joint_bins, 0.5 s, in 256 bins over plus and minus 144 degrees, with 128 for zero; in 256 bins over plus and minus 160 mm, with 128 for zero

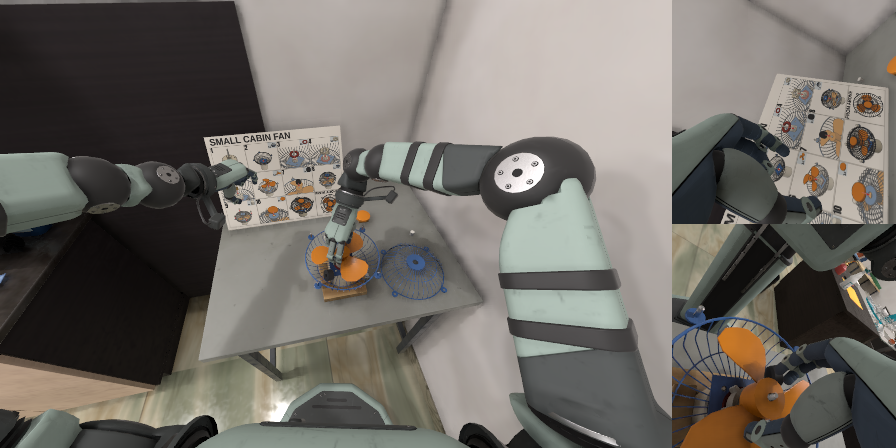R joints 125 1 37 76 4 -79 -128, 448 -7 151, -1 0 -100, -90 44 1, 50, tips 13 8 105, 20 70 106, 5 71 105, -8 34 55. L joints 165 38 11 121 7 6 -56, 542 226 252, 41 1 -91, -79 50 -35, 31, tips 13 -9 104, 13 -69 105, 5 -37 62, -8 -34 56. Torso joints 669. Base. Camera 133 3 600, 66 1 -75, 2 -100 0

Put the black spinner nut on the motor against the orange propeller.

128 128 128 128 128 128 128 158 128 128 128 128 128 128 128 128 128 128 128 128 128 128 128 128 128 128 128 98 128 128 128 128 128 128 128 128 128 128 128 128 128 128 128 128
